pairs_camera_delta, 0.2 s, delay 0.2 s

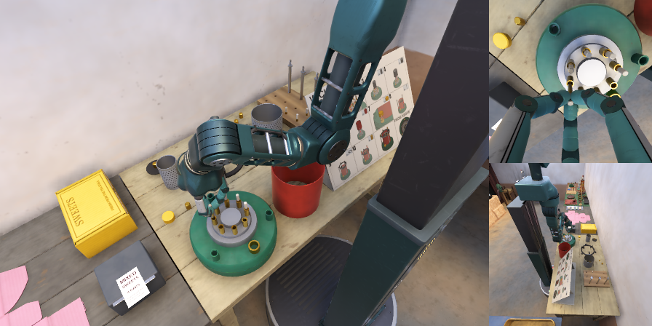R -80 100 665, 9 68 72, 82 36 -44, 2, tips 0 -10 152, 8 5 152, -8 4 152. Base. Camera 707, -9 -69 -72

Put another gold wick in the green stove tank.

position x=+3 y=+19 z=+20 rotation rx=-0.1 ry=-0.2 rz=+0.3 grip=-2 thumb thumb_x=+0 thumb_y=+12 thumb_z=-6 index index_x=-15 index_y=-10 index_z=-10 middle middle_x=+16 middle_y=-10 middle_z=-10 | base forward=+0 left=+0 turn_left=+0.0
